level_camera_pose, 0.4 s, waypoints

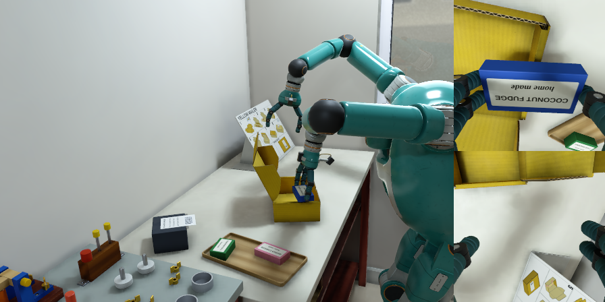R 197 415 1583, -26 96 3, -96 -26 8, 106, tips 0 -62 146, 12 61 147, -12 61 147. L 225 573 1296, -22 98 -1, 5 0 -100, 92, tips 0 58 146, 12 -52 147, -12 -52 147. Base. Camera 693, -2 30 95, 100 7 0
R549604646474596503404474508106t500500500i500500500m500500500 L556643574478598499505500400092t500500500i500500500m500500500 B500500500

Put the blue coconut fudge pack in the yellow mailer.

R549604646473596503404473508107t500499499 L553646597479598502491501400078t500490501i500507500m500507500
